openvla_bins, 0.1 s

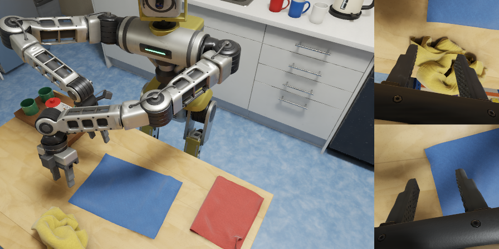R -307 43 1006, 6 71 70, 92 24 -32, 50. L -380 169 886, -5 85 53, 88 28 -37, 50. Base. Camera 1691, 1 -69 -72

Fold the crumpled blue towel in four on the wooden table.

128 133 134 128 128 128 116 128 133 133 128 128 128 116 128 128 128
